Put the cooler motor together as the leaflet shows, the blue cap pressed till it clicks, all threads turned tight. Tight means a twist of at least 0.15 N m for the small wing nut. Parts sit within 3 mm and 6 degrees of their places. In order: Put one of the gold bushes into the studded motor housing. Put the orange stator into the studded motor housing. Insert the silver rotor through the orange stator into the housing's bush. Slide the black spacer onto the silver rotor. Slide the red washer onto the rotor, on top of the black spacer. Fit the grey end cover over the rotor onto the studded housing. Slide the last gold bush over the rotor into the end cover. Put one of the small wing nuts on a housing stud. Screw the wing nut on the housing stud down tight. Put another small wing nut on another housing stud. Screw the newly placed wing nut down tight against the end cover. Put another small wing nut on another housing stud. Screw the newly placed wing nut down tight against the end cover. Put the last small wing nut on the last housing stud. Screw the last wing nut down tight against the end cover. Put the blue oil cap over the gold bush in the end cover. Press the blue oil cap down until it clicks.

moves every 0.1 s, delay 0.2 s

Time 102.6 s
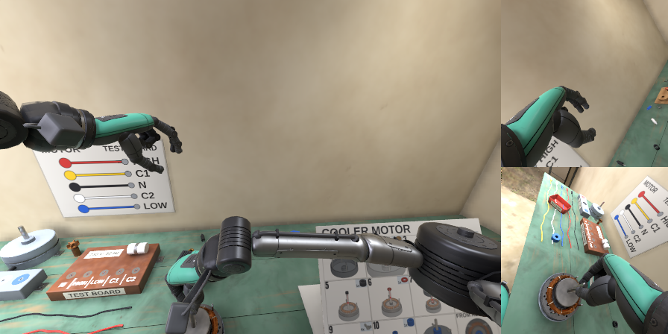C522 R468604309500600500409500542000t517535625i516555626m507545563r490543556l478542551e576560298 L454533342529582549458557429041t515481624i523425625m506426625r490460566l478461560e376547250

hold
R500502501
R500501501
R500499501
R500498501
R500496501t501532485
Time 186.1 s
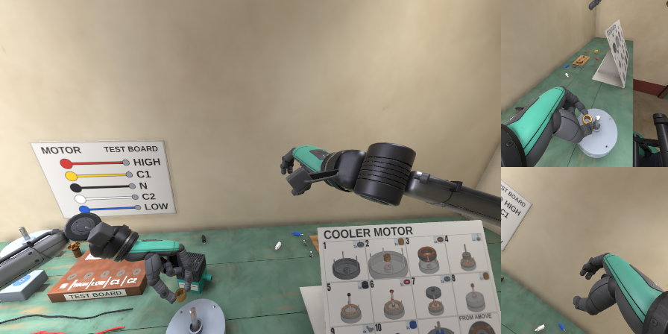C522 R524550348485582555479443579043t515518624i524575625m506575625r490540566l479539559e614546270 L462598315541582460429500429009t515470624i516438625m507454563r490457556l478458551e381573248

L509501495
L514503492499500502500
L516505491
L513505493499500501500
L507507496499500501500
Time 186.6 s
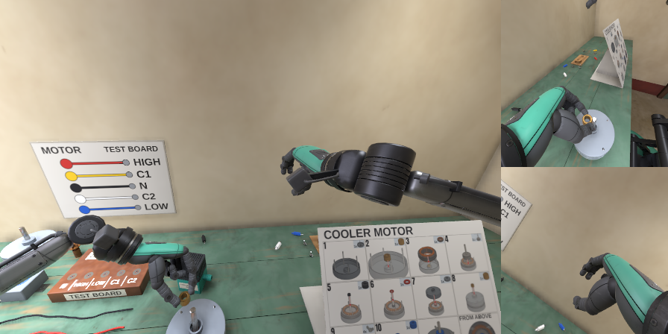C522 R524551348485582555479443579043t515518624i524575625m506575625r490540566l479539559e614546270 L465599313539582459429498429009t515470624i516438625m507454563r490457556l478458551e382574248

L503507498
L501507499
L500505500
L499503500
hold
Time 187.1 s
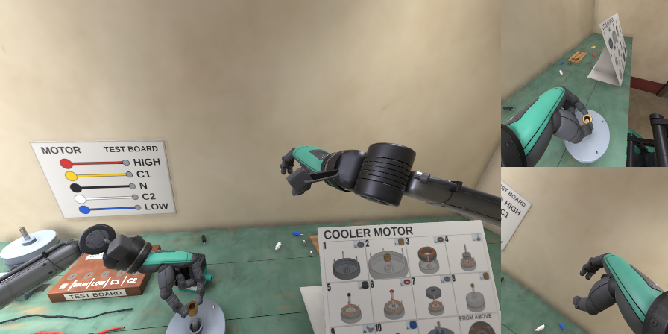C522 R524551348485582555479443579043t515518624i524575625m506575625r490540566l479539559e614546270 L469602311538582458430496429009t515470624i516438625m507454563r490457556l478458551e382575249

hold
hold
L500503500
L501507500
L501514500
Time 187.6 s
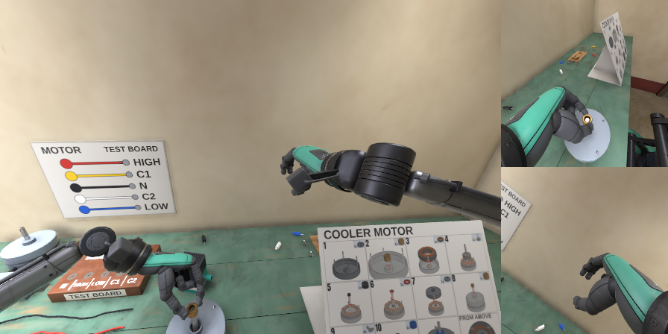C522 R524551348485582555479443579043t515518624i524575625m506575625r490540566l479539559e614546270 L469603311538582458430497429009t515470624i516438625m507454563r490457556l478458551e382575248

L500519500
L500521500e500503498
L500519500
L500515500
L500510500
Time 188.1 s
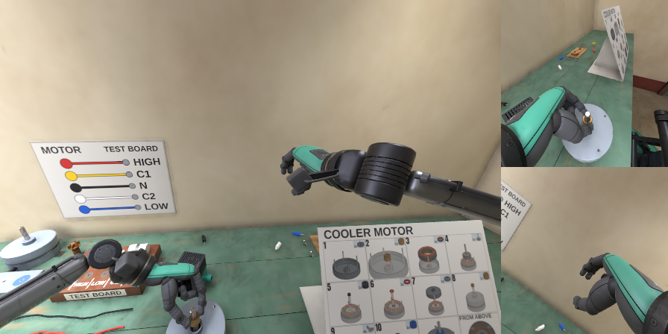C522 R524550347485582555479443579043t515518624i524575625m506575625r490540566l479539559e614546270 L469612311538582458429496429009t515470624i516438625m507454563r490457556l478458551e383577247

L500506500
L500504500
hold
hold
Lt501494499i501505499
